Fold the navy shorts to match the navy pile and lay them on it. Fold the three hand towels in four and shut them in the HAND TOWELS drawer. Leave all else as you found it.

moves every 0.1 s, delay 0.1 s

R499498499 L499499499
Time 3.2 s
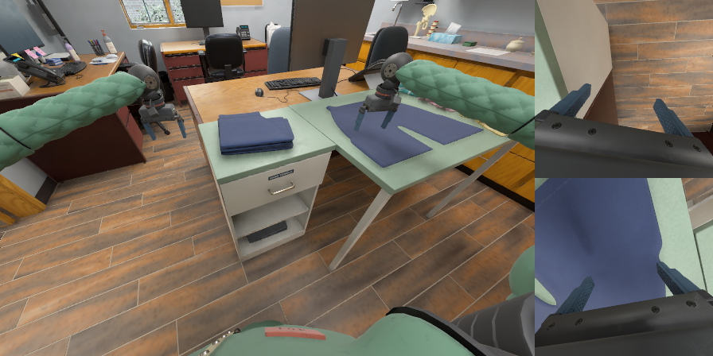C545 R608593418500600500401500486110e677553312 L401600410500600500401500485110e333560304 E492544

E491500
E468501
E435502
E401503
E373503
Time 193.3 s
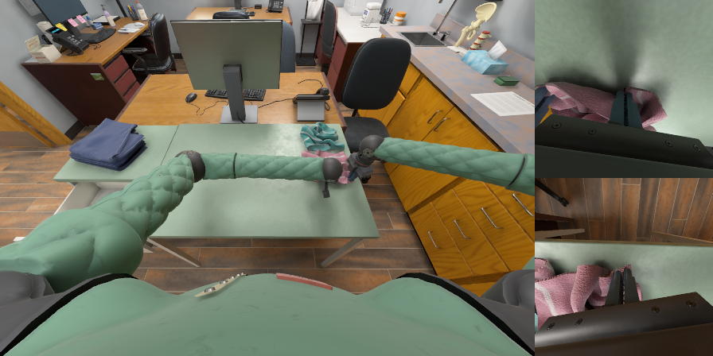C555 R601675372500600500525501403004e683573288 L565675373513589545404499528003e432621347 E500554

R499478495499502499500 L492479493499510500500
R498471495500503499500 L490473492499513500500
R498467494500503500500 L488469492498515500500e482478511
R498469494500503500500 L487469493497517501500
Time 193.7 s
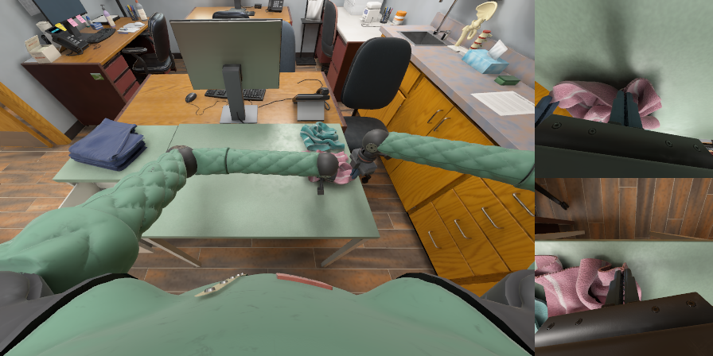C555 R600666370501600500522500403004e684571286 L561666370520589541410500544003e425617349 E500554

R498472496500503500500 L487472494497517502500
R498473498500504500500 L486474496498518502500
R497475497499504500500 L485476496498518503500
R497476497499504500500 L483476496497519503500
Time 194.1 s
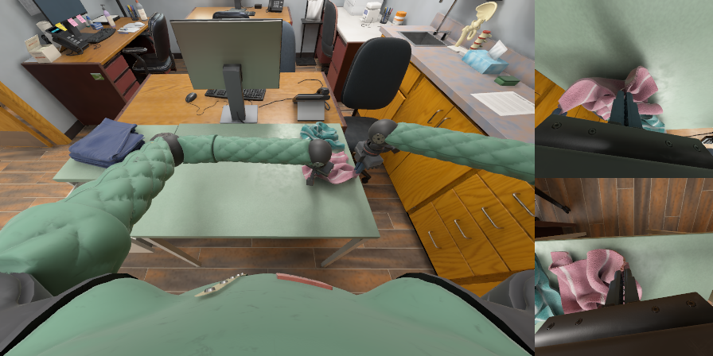C555 R600655369500600500518500402004e686567284 L556655369526591532423500564003e417607353 E500554

R496476497500504499500 L483476496497518503500e482474507
R496476497500504500500 L483476496497518502500e483474506
R496475497500504500500 L485475497498518503500
R496474498501504500500 L485474498498518503500
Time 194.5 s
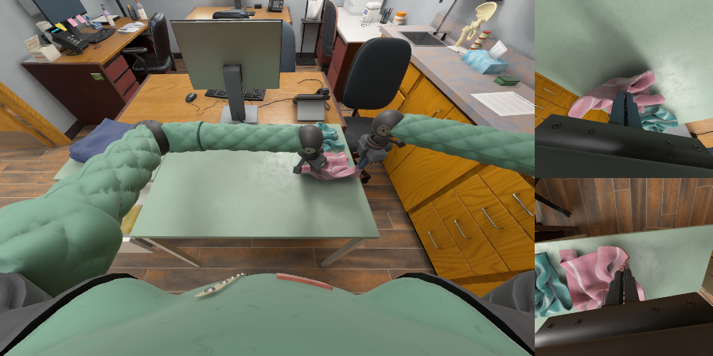C555 R599645368500600499512499401004e687564283 L550646368530593521443500582003e408596356 E500554

R496472498502504500500 L486472498499518504500
R496473497502504500500e500491502 L486473498500517505500
R496472497502505500500 L486471499501518505500
R496470497502505500500 L487471499501518505500
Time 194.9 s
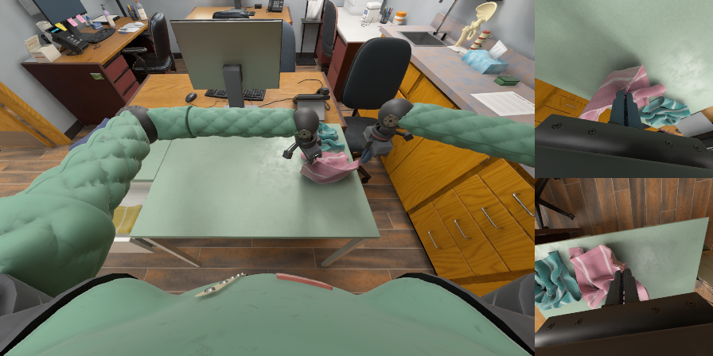C555 R598634368500600502507502400004e688561281 L544634367528595513465497594003e403585358 E500554

R495472497501504500500 L488473499501516504500
R495477498501503500500 L490477499500513504500
R496481499501502500500 L492481500500511503500e500482504
R497486499501502500500 L495486500500508502500e501487503
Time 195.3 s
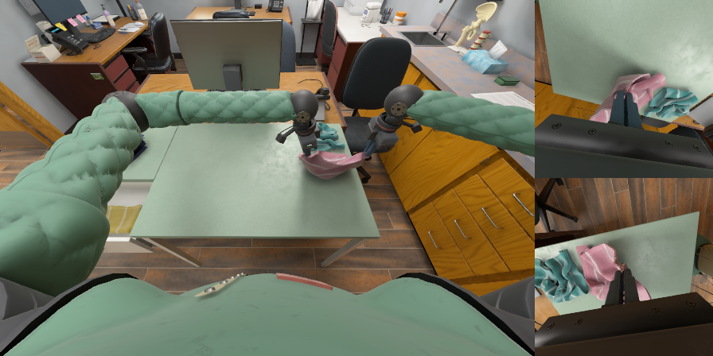C555 R596624367500600504502504400004e689558280 L540624367525597508487495599003e400576360 E500554

R498492498 L497492499
hold
hold
hold
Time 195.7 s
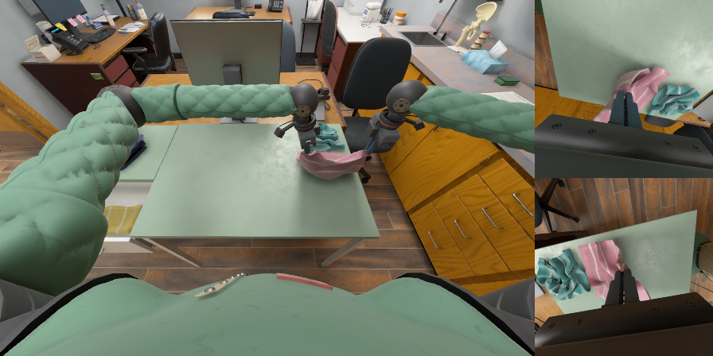C555 R596622367500600504501504400004e689557280 L539622367524597507492495600003e400572360 E500554

hold
hold
R499499499501501500500
hold
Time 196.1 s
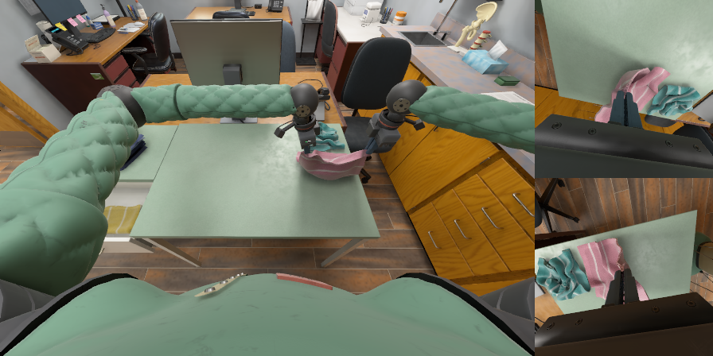C555 R596622367500600504501504400004e689557280 L539622367524597507492495600003e400572360 E500554

hold
hold
hold
R499498499
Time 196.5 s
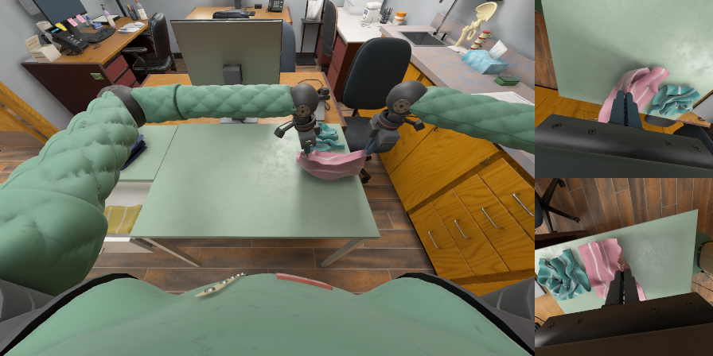C555 R596622367500600505500505400004e689557280 L539622367524597507492495600003e400572360 E500554

hold
hold
hold
hold
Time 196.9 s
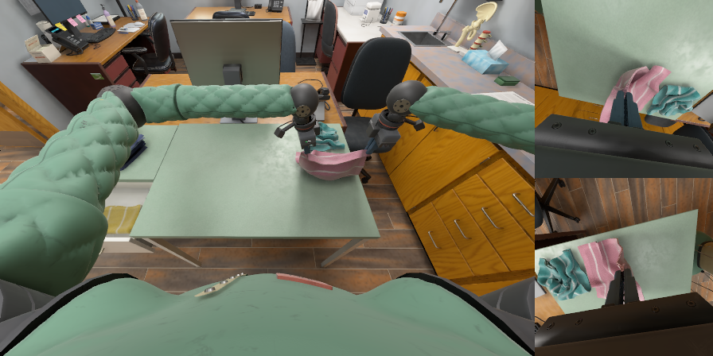C555 R596622367500600505500505400004e689557280 L539622367524597507492495600003e400572360 E500554

hold
hold
R499490499 L498490499502501500500
R499481499502500500500 L498481499503502501500
R498471500504500500500 L497471499503502501500
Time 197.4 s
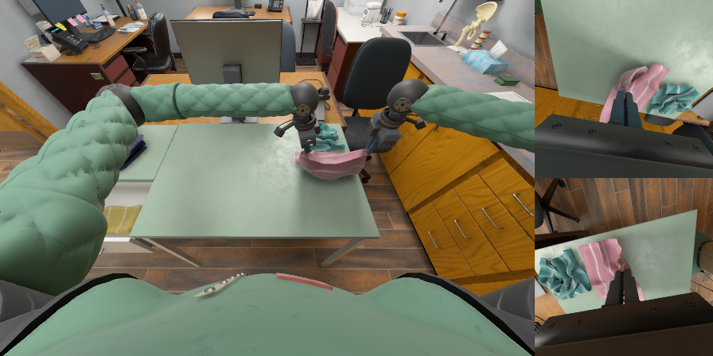C555 R596620367500600505500505400004e689557279 L539620367524597508492494599003e400571360 E500554

R498464500505501500500 L496465499504502501500
R497459500505501500500 L493460500505502501500
R497459500505501500500 L492459499505503502500
R496460500505500500500 L490459500505503502500
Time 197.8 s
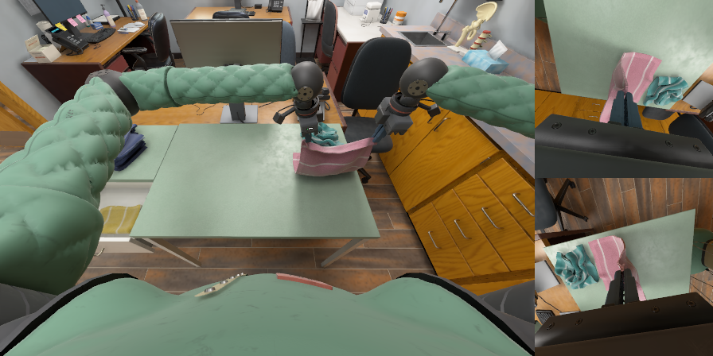C555 R596606368500599512500512401004e690554278 L537606368523596513495488599003e399563361 E500554

R495460500505500500500 L489460500505503501500e496474500
R495462500506500500500 L488463500505502501500e493475499
R494462500506500500500 L487462500505502501500
R491464499505501500500 L484465499505502501500
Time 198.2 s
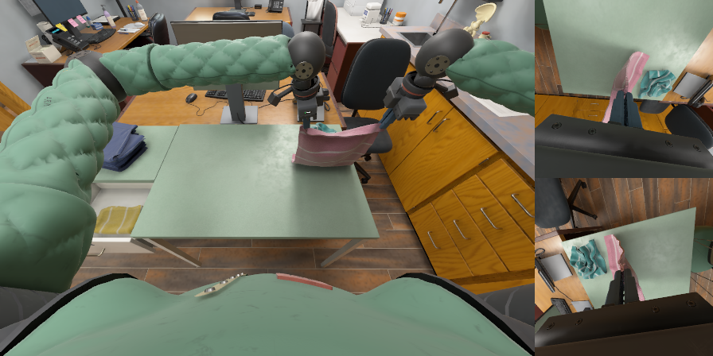C555 R594591368500598519500519402004e690551277 L533591368521596519499481598003e396553361 E500554

R487462499505500500500 L482462498505501501500
R480462497505500500500 L477462497505500500500
R475462496505500500500 L473463496504500500500
R470464495504500500500 L469464494504500500500
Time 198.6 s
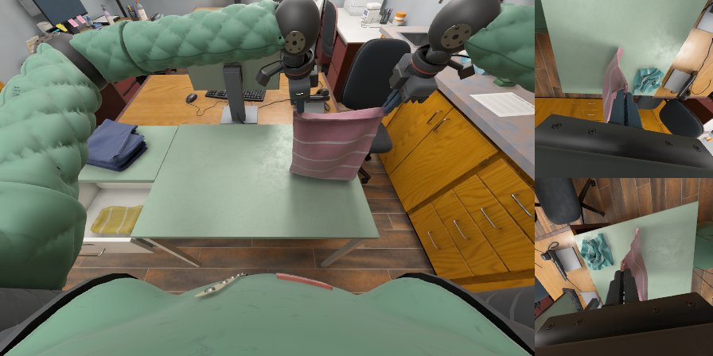C555 R588576368500597526499526403004e689548281 L525576368521594526500474597003e390544359 E500554

R467466494504500500500e486487530 L466467493504500500500
R465472493505500500500 L465472493505500500500e471487484
R465478493505500500500 L466479494504500500500e469490483
R465486494504500500500 L466485494504500500500
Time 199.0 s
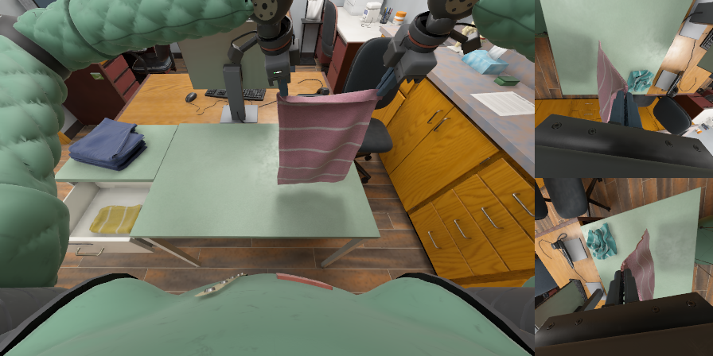C555 R575562365500595532499532405004e685541292 L512562365521593531500468595003e378535353 E500554

R466493494 L466494494
R466498494 L465498494
R465499494501500500500 L464499493
R464499493 L463499493
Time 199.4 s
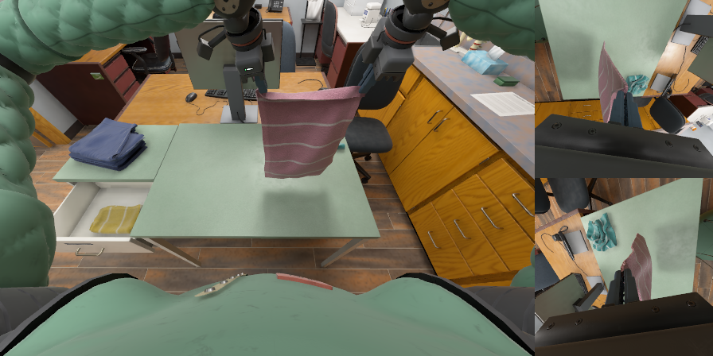C555 R562560363500594534499534406004e678539305 L498560363521592533500466594003e365534345 E500554

R462499492 L462499493
R461499492e473494535 L461500493
R461500493 L461500492
R459500493 L459500492e464505465
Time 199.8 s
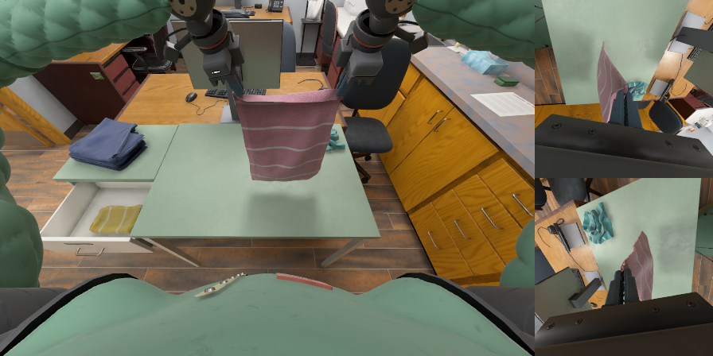C555 R546561361501594534499535406004e668536319 L482561361521592533500466594003e351537333 E500554

R458502493 L458502492501500501500
R457502493 L457503493
R458503493 L459503493
R461503493 L462503493
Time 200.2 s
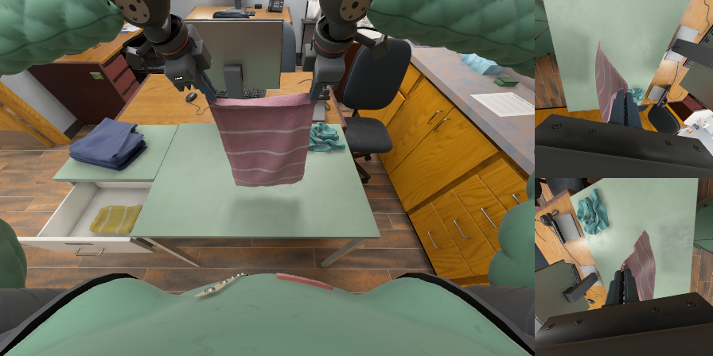C555 R529562358501594534499534406004e654534334 L465562358521592534500465594003e336539317 E500554

R466503494 L466503494500500500500
R475502495 L475502495
R484502496e482500512 L484501496
R493501497e492500506 L493500497
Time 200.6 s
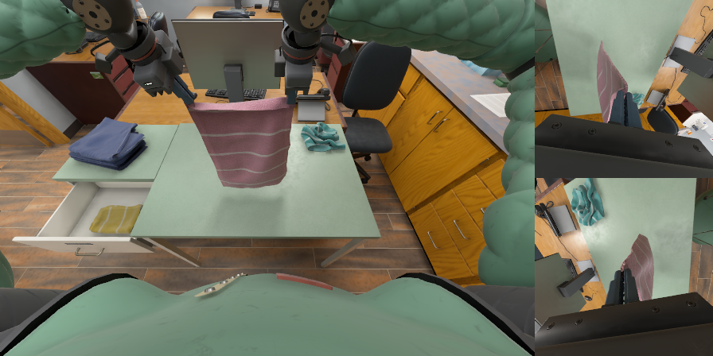C555 R516564356501594534499534406004e641533345 L452564356521592534500465594003e326543302 E500554

hold
hold
hold
hold
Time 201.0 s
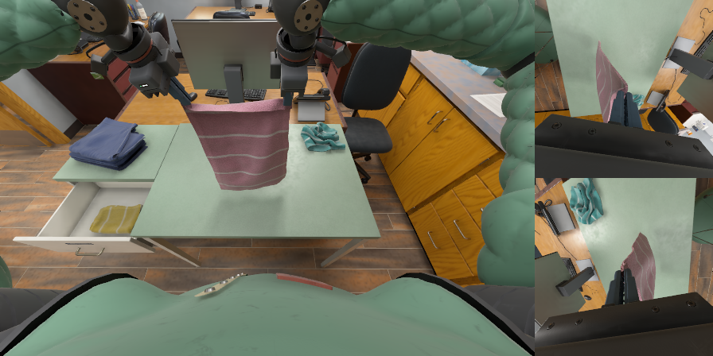C555 R515564356500594534499534406004e638532346 L451564356521592534500465594003e324543299 E500554

hold
R501498498
L503499498
R503499498
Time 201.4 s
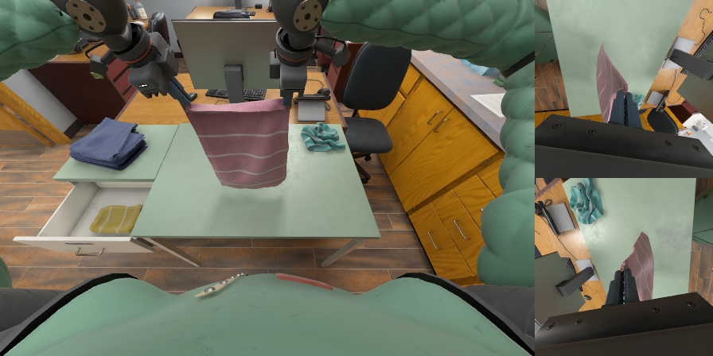C555 R515564356501594534499534406004e638532346 L451564356521592534500466594003e324543299 E500554

hold
L501498499
hold
hold
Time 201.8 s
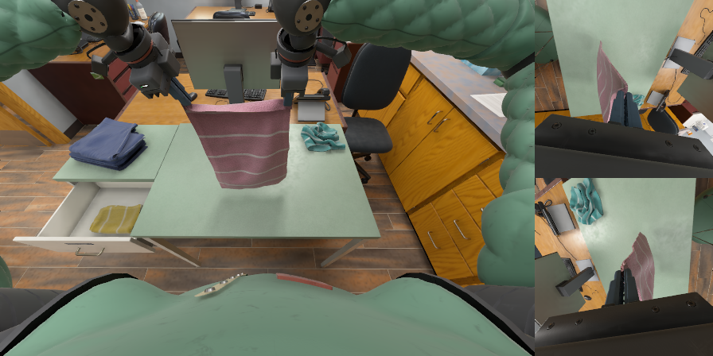C555 R515564356500594534499534406004e638532346 L451564356521592534500466594003e324543299 E500554

hold
R501498499
hold
hold
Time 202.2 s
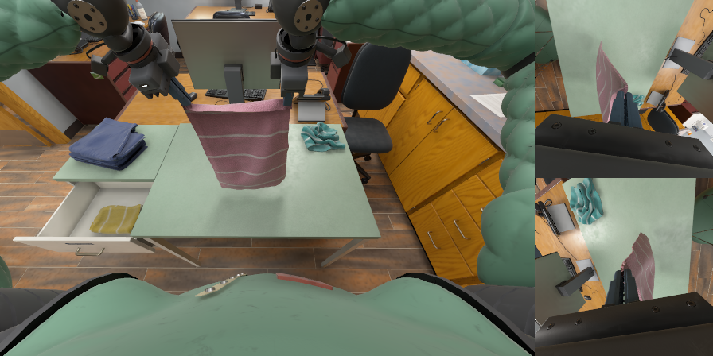C555 R515564356501594534499534406004e638532346 L451564356521592534500466594003e324543299 E500554

hold
R501506500500500500500 L501502501500500500500
R501513502499500500500 L502507503499500500500
R502519507498499500500 L502511507498500500500
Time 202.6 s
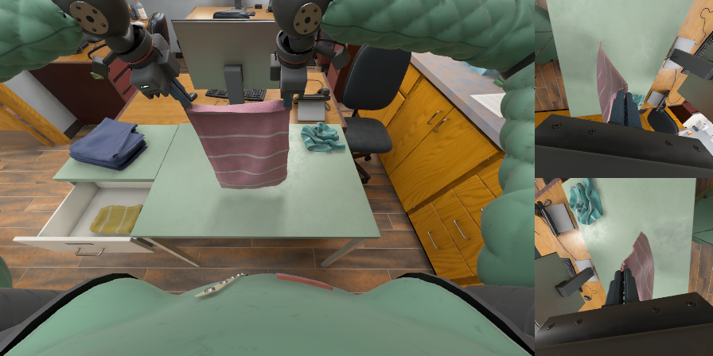C555 R515566356501594534500534406004e638533346 L451565356521592533500466594003e324543299 E500554

R502520512497499501500 L502513512497500500500
R502518518 L502512519
R501512524499500500500 L502510525498500500500e507505512
R501509530499500500500 L501508530
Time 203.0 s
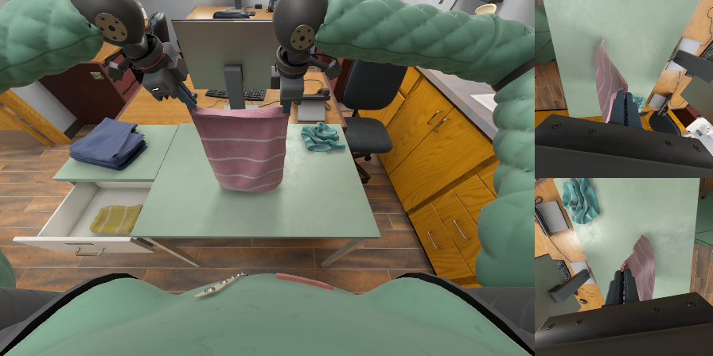C555 R515574363500595530500530405004e639539346 L451571363521593530500470595003e325546302 E500554

R501507533498500500500 L501507533499500500500
R501508534 L501508534499500500500
R501510533 L502510533
R502512530500500500500e495507503 L501512530500500501500
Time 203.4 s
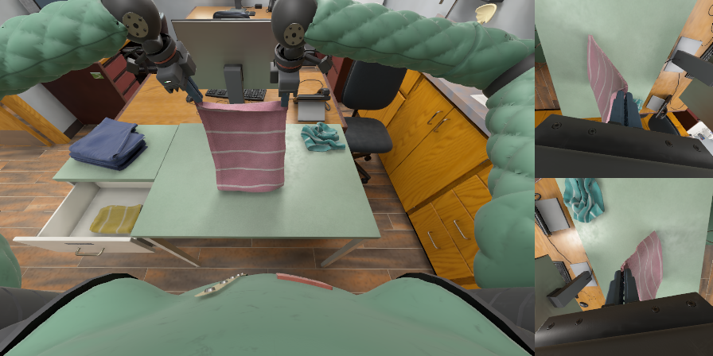C555 R515578377500596528500528404004e639543347 L451575377521594527500472596003e329548307 E500554

R502512530 L501512530e511508516
R501512530500500501500 L501512529500500500500e511506515
R501514529 L501513529
R501515529500500500500 L502515529499500500500
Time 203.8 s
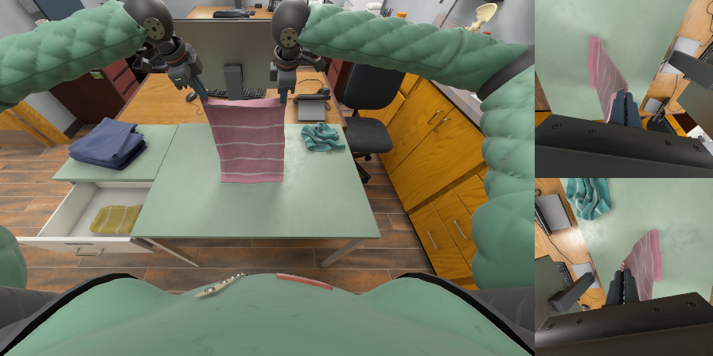C555 R515584390500596526500526404004e637545347 L451581390521594526500473596003e332550312 E500554

R501515528500500500500 L502515529
R501516528 L501515528
R502516527500500500500 L501516528
R502517527 L501517528
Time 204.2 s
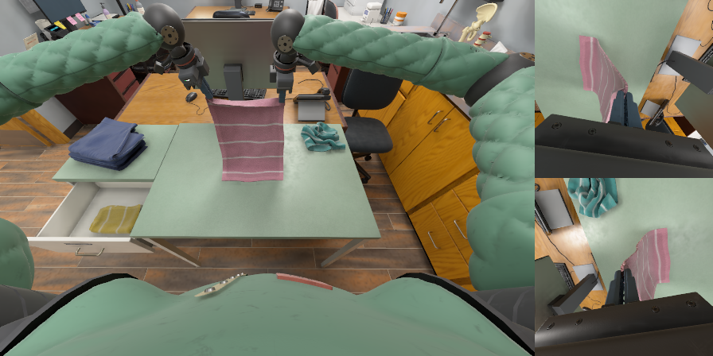C555 R515591402500597526500526403004e635549349 L451588402521595525500474597003e336554317 E500554

R501517526500500500500 L502517527500499500500e514508516
R501518525 L502518526
R501518525 L501518526500500500500
R501519525500500501500e486511507 L501519526
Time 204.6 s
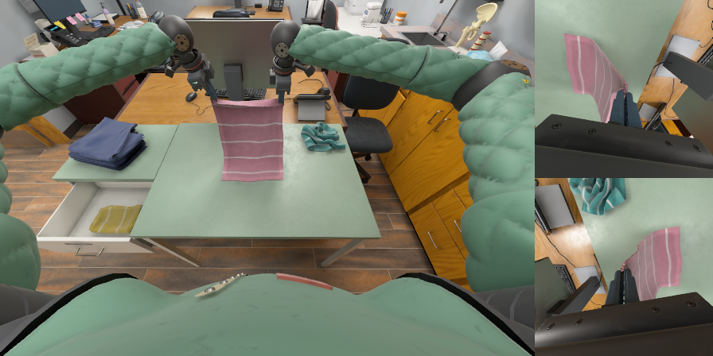C555 R515599414500597525500525403004e632553350 L451596414521595525500475597003e341556322 E500554

R501519525e486511507 L501519526
R501519525500500500500e484511508 L501519526500500501500
R501520525e484512508 L501520526
R501518525 L501519526
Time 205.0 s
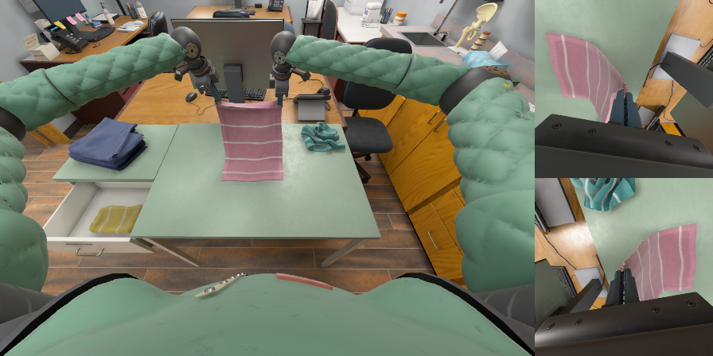C555 R515608425500597524500524403004e628557352 L451605426521595524500476597003e346560327 E500554

R501519524 L501520525
R502520524 L501520525
R501520523 L502519524e520510516
R501519522 L501518522e520508516
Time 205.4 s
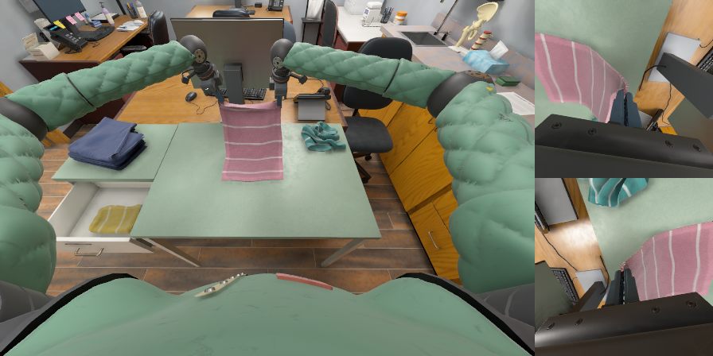C555 R515617435500597524500524403004e623560354 L451614437521595524500476597003e351564331 E500554

R501516519 L501516519
R502512513 L501512513
R501507508 L501508509
R501502504 L501502504
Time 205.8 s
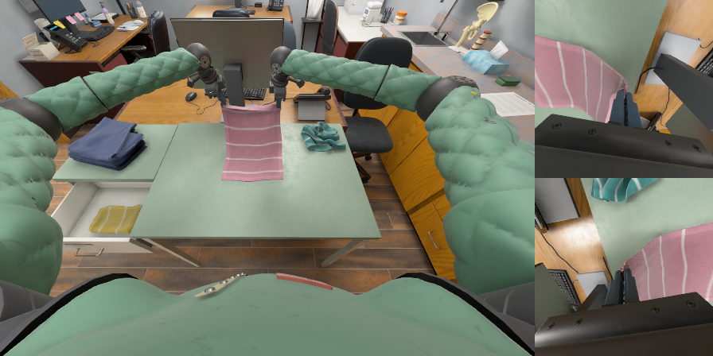C555 R515624443500597524500524403004e619564355 L451621444521595524500476597003e356567335 E500554

hold
hold
hold
hold
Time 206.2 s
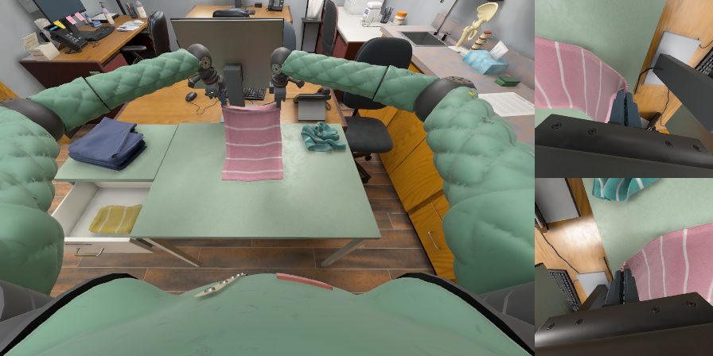C555 R515624444500597525500525403004e618564356 L451622445521595524500475597003e357567335 E500554

hold
hold
L502498500
R502498499
hold
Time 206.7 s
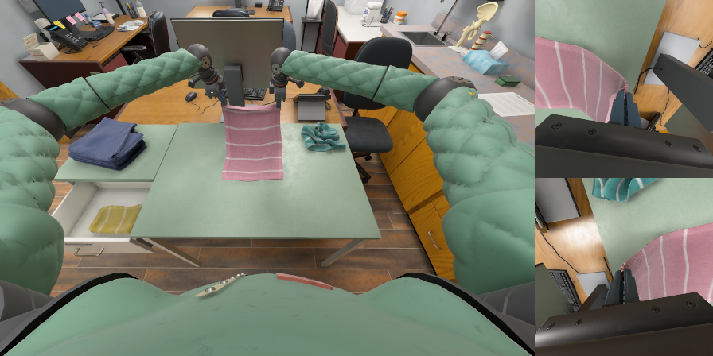C555 R515625444500597525500525403004e618564356 L451622445521595524500475597003e357567335 E500554

hold
hold
R500499499
hold
hold
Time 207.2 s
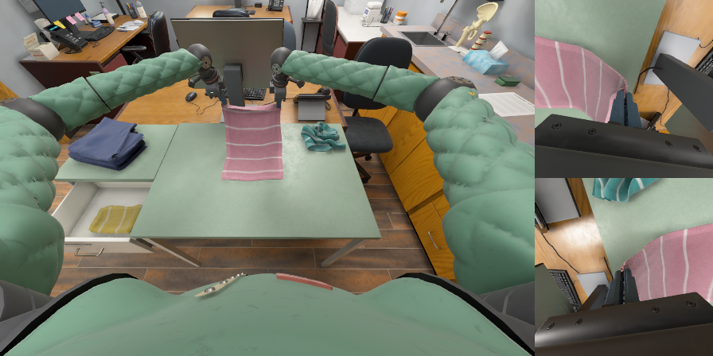C555 R515624444500597525500525403004e618564356 L452622445521595524500475597003e357567336 E500554

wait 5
L501498498
R502500495 L501500494
R502503489 L502503488
R503506483 L503506482
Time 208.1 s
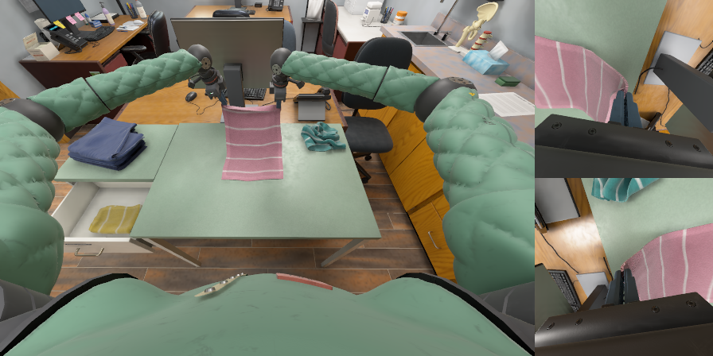C555 R515625443500597525500525403004e619565355 L451622444521595524500475597003e357567335 E500554

R502508479499500500500 L503508478
R503509477 L503510474499500499500
R502510475e505507496 L502510472
R502509474499500501500 L502510471499500500500
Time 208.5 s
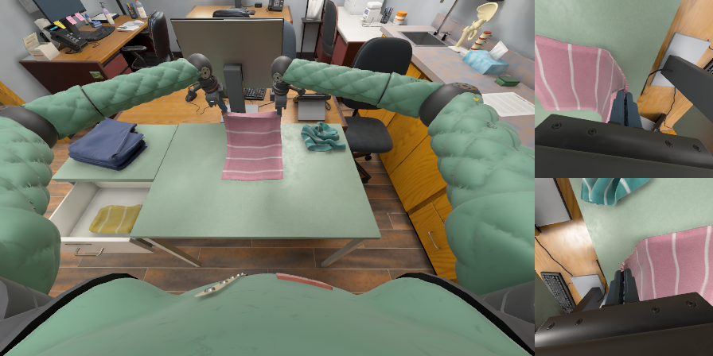C555 R516629435500597524500524403004e623567353 L452627435521595524500476597003e353570332 E500554

R501508473 L502509471
R501508472497500500500 L501509470497500500500
R501507471496500500500 L502507470496501500500e495502495
R500507471496500500500 L501507470496500500500e495501495
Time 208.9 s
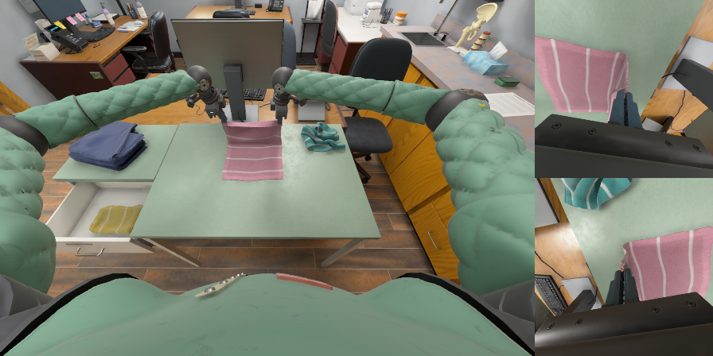C555 R516633424500598522500522402004e627570351 L453631423521595521500478598003e348572327 E500554

R501508470496500500500 L501508470496500500500e496504495
R501508471495500500500 L501509470495500500500
R501509472495500500500 L500511471495500500500
R501512474494500500500e499508499 L501513471494500500500
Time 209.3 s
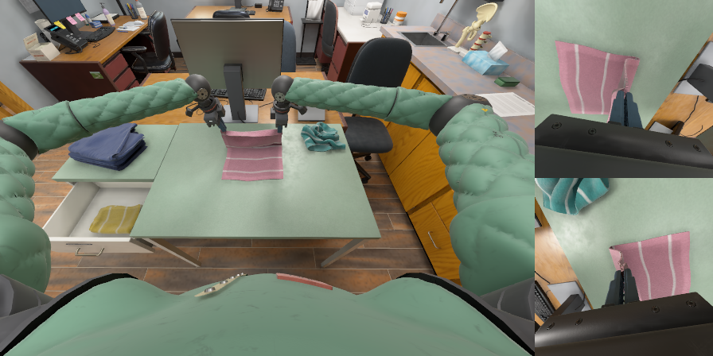C555 R516637412500599516500516401004e630572349 L453635411521596516500484599003e344572323 E500554

R501514474493500500500 L502516472494501500500
R501516475493500500500 L501517474494501501500
R500517476493500500500 L500518475493500501500
R500517478493500500500 L501519476492500500500
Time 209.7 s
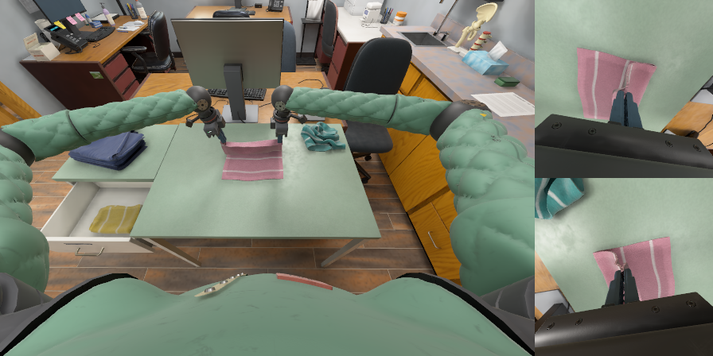C555 R516643402500600508500508400004e632575347 L453642401521597508500492600003e342575319 E500554

R501518479492500500500 L501520476492500500500
R501520479491500500500 L501521477492500500500
R501521481491500500500 L501522479492500500500
R500522480491500500500 L501523479491500500500e506510503
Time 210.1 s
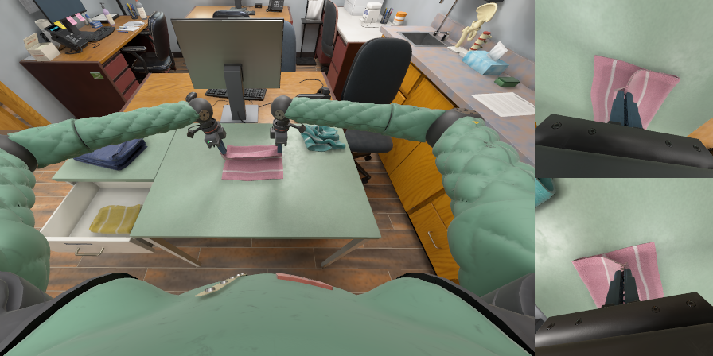C555 R516652394500600496500496400004e632580346 L453652391521598497500503600003e341579318 E500554

R501522480492500500500 L501522480491500500500
R501523479492500501500 L501523479491500500500
R501524479492500501500e495515498 L501524479492500500500
R500520486493500500500 L501521486494500500500
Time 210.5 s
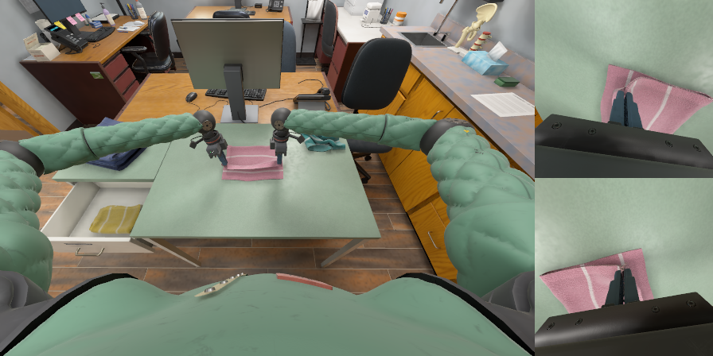C555 R516662386500599484500484401004e631586345 L453662383522596485500516599003e342583317 E500554

R500518494495500500500 L500518493495500501500
R501514500 L500513500
R502510503 L501509503
L502504502
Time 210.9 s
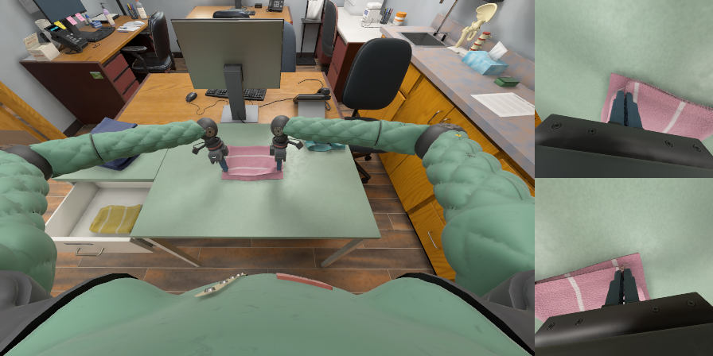C555 R516670384500598479500479402004e630590344 L453670381521596479500521598003e344587317 E500554

R501501500
hold
L500499499
hold
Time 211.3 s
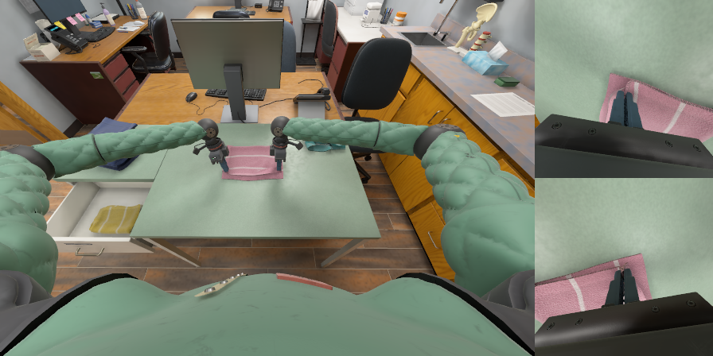C555 R516671384500598479500479402004e629591344 L453670381521596479500521598003e344587318 E500554

hold
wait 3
R501498499500500500524 L501499499500500500525
hold
hold
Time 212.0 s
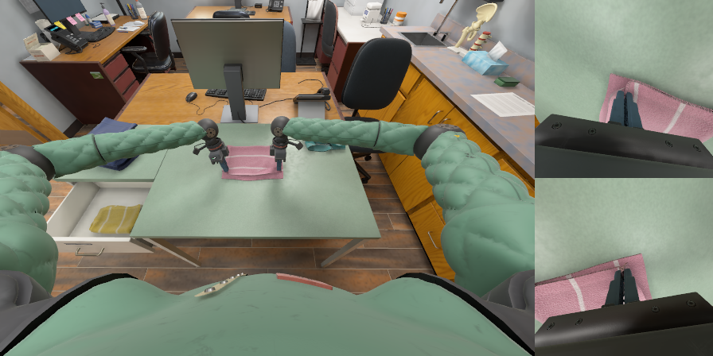C555 R516671384500598479500479402004e629591344 L453671382521596479500521598003e344587318 E500554

hold
hold
hold
R501499499500500500527 L500498499500500500527
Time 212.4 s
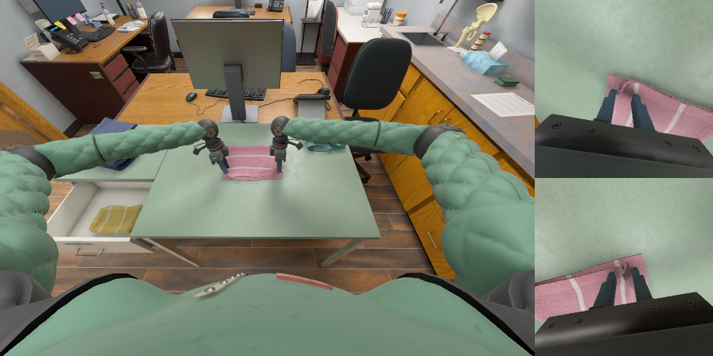C555 R516671384500598479500479402028e629591344 L453671382521596479500521598028e344587318 E500554

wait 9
L501498499
hold
hold
R500491499501499500503 L501491499502499503503
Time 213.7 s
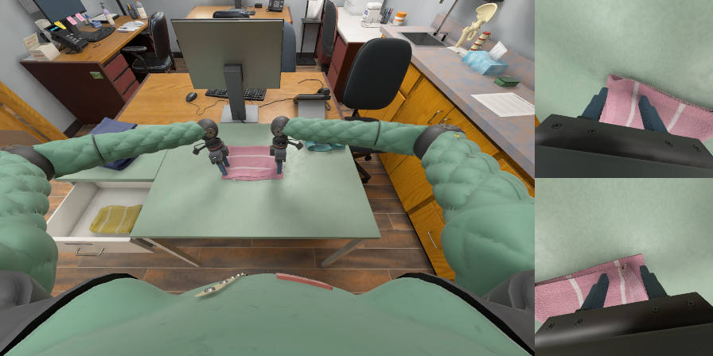C555 R516671384500598479500479402055e629591344 L453671382521595479500521598055e344587318 E500554

R500484500503497500507 L501484498503498506507
R500476502505495501500 L501476498504496509500e505487511
R501473503506493501505 L502472497505495511505e507485514
R500473505506491501500 L503473497505493512500e509487515
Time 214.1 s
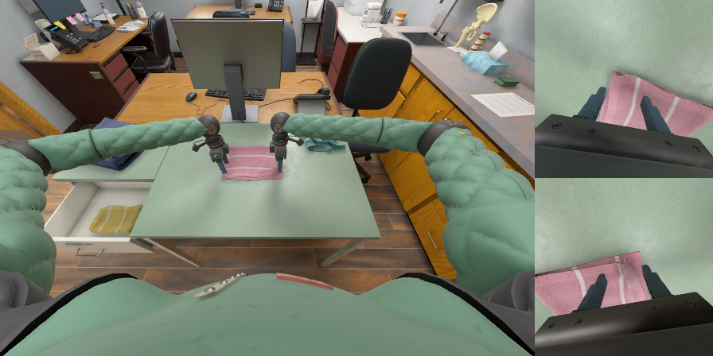C555 R516664385500599484505484402067e630588344 L453664381513598484494517598067e344584319 E500554

R499478507506490502500 L504478497505491512500
R497483511505487502500 L506483496504488508500
R497487515503484501505 L509487493503485504505
R495489520503483501500 L511490491503483502500
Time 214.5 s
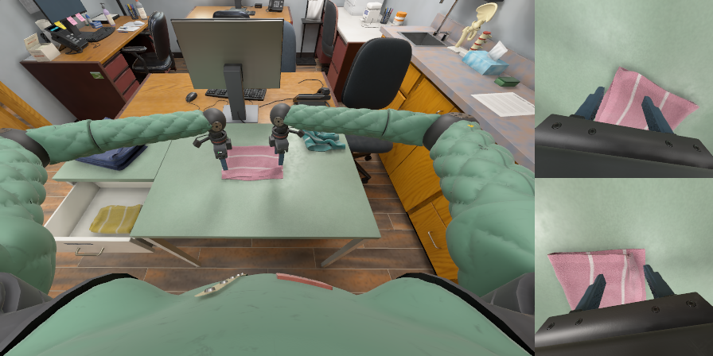C555 R515656389500600491522491403072e631583346 L454656380501600491477509597072e346579323 E500554

R494490525503483501500e485491511 L513491491503483501503
R493492528503483501500e482492512 L515491490503483501500
R493493530503483501505e481493512 L515492490502483501500
R492494528503483501500 L515494491502483501500
